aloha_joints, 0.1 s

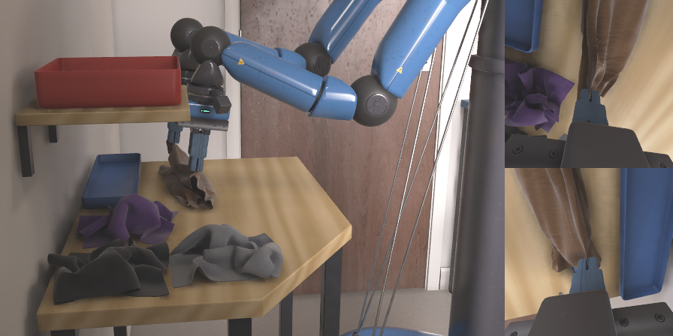R joints -19 33 77 -2 -100 -77, 629 -31 96, 17 2 -98, 98 9 17, 2. L joints -5 23 93 -2 -107 -79, 590 178 88, 15 2 -99, -98 -12 -15, 2. Torso joints 681. Base. Camera 638 1354 402, -13 -96 -27, -99 13 0
[-0.086, 0.401, 1.614, -0.031, -1.867, -1.376, 0.02, -0.340, 0.582, 1.338, -0.040, -1.750, -1.336, 0.02, 0.681, 0.000, 0.000, 0.000]

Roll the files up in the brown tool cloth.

[-0.092, 0.347, 1.742, -0.036, -1.896, -1.390, 0.01, -0.354, 0.512, 1.500, -0.053, -1.809, -1.320, 0.01, 0.681, 0.000, 0.000, 0.000]
